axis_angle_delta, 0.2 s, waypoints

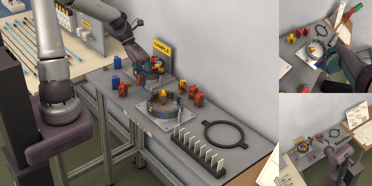R 446 48 1015, 0 1 -100, 17 -99 -1, 20, tips 15 28 124, 24 64 125, 6 64 125, -10 41 57, -22 41 52. Base. Camera -268 -969 1806, 46 67 -58, 81 -58 -2

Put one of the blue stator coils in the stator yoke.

position: 3.2 -5.1 -0.7; rotation: -0.60 -0.22 0.76 0.8; gripper: 0.6; thumb: 0.2 2.0 -0.7; index: -0.2 -1.1 -0.4; middle: 0.0 -0.9 -0.4; ring: -0.1 0.1 -0.1; little: 0.0 0.0 -0.1
base: 0.0 0.0 0.0
